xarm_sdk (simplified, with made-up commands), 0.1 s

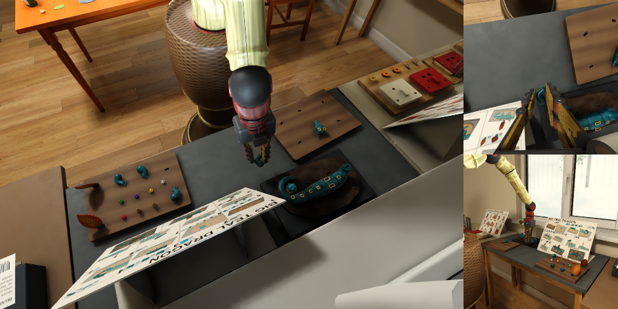R 549 -189 90, 5 11 -99, 31 94 12, 23. Camera 806 -441 694, -43 27 -86, 56 83 -2
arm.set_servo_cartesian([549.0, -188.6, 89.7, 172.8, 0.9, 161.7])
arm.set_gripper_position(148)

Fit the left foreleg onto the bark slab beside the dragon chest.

arm.set_servo_cartesian([590.8, -132.2, 92.3, 171.9, 1.1, 162.2])
arm.set_gripper_position(112)
